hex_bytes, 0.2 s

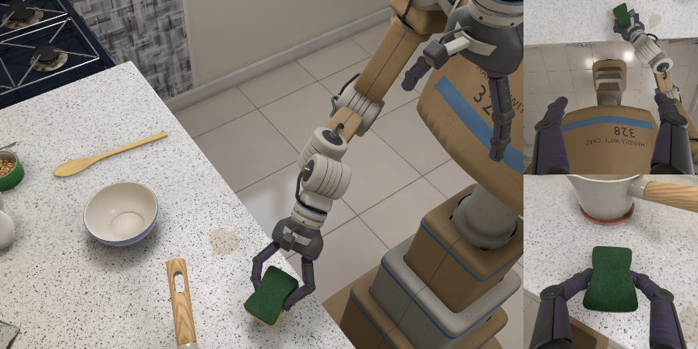R 28 829 378, -38 72 -59, -84 0 54, 42, tips 0 -31 146, 0 27 146. L 245 438 445, 0 100 0, -56 0 83, 126, tips 0 75 146, 0 -74 147. Camera 1805, 1 79 62, 100 -1 0

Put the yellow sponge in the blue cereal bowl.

814A1B6F779F7E587FC9F800800800800800800800807800800800800000800800800800800800
